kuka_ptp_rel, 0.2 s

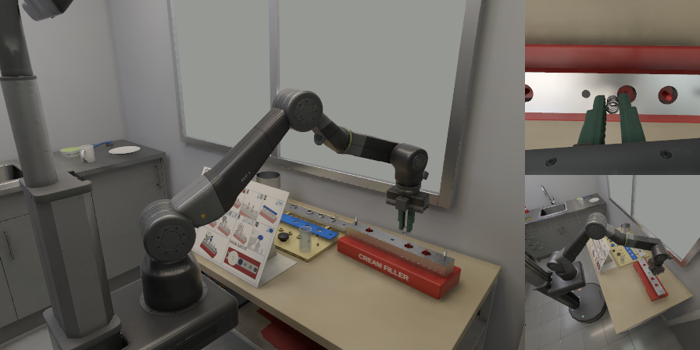R joints 20 60 47 3 67 -23, 704 -289 152, 12 1 -99, 4 -100 0, 13. Torso joints 545. Base. Camera -298 -728 665, 65 70 -32, 73 -69 -2

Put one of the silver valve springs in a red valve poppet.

PTP_REL {A1 1.15, A2 0.79, A3 0.03, A4 0.08, A5 -0.55, A6 -1.02}
GRIP(0.0)
